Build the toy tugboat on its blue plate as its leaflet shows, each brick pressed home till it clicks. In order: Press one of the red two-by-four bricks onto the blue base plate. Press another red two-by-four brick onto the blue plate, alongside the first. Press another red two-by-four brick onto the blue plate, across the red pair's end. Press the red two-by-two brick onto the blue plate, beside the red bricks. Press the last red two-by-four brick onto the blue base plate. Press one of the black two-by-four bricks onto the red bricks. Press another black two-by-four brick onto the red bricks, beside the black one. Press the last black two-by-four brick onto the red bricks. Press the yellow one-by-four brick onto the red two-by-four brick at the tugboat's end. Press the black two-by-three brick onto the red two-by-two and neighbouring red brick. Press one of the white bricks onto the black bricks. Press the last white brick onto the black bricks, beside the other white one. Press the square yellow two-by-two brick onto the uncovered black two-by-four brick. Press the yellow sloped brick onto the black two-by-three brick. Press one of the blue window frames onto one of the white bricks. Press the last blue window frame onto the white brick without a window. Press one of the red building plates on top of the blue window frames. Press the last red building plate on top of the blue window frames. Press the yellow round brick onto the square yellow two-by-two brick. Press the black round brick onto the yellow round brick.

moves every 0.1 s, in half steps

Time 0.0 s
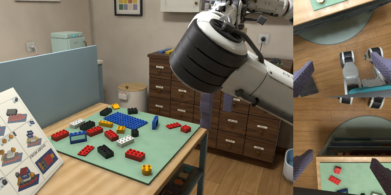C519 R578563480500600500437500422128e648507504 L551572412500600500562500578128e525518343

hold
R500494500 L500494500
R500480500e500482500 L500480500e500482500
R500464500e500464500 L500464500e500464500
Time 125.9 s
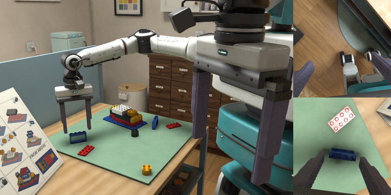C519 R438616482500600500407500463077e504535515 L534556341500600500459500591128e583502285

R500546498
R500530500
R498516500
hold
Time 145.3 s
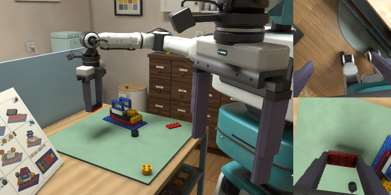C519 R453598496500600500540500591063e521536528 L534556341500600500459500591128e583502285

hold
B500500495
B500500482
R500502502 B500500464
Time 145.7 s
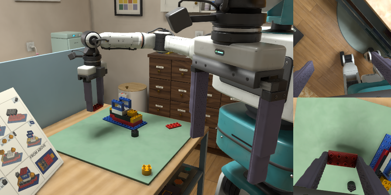C519 R455598499500600500543500590063e523536529 L532556342500600500461500592128e581502286

R500502504 L498500502 B500500449
B500500441
R502500502 B500500441
L500500500 B500500448
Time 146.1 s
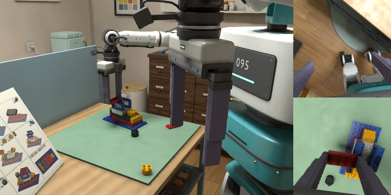C519 R472598522500600500557500582063e545536540 L521556354500600500477500597128e560502290

B500500461
R497500499 B500500479
R497500497 L501500497
hold
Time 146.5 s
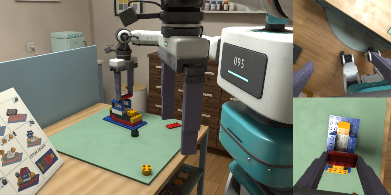C519 R481598531500600499563501577063e554536543 L517556359500600500485500599128e551502293

hold
R500500500
hold
hold
hold
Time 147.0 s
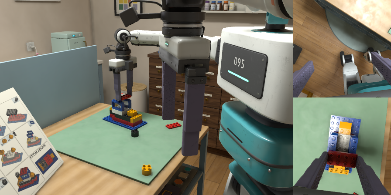C519 R480598530500600500563500578063e554536543 L518556359500600500484500599128e551502293

R500506500
R497512499
R499514498
R500512500
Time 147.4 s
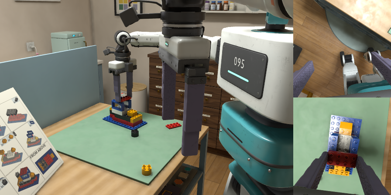C519 R480600530500600500563500578063e554536543 L518556359500600500484500599128e551502293

R501512502
R500514500
R500518500
R500520500
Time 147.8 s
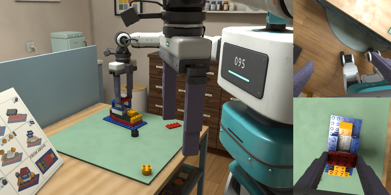C519 R480601530500600500563500578063e554536543 L518556359500600500484500599128e551502293

R500518500
hold
hold
R501508502
R501502502498500501511
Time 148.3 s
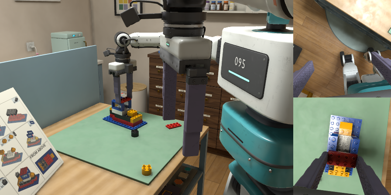C519 R480601530500600500563500578063e553536543 L518556359500600500484500599128e551502293

R500500500
hold
R500500500500500500500
R502496499
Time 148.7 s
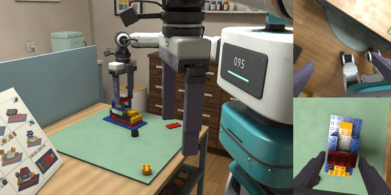C519 R480601530500600500563500578074e554536543 L518556359500600500484500599128e551502293

R506476498500504500500
R516460496500508500500
R550474490500516500500
R583500481500520500503
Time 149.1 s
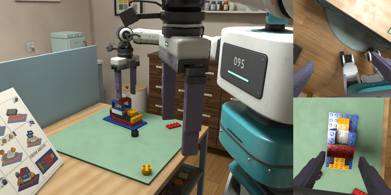C519 R485596529500600500568500573074e558536544 L517556359500600500484500599128e551502293

R598520477500520500500
R598532477500516500500
R598540475499514498500e590508500 Le500500500
R596544476497514499500e587510492
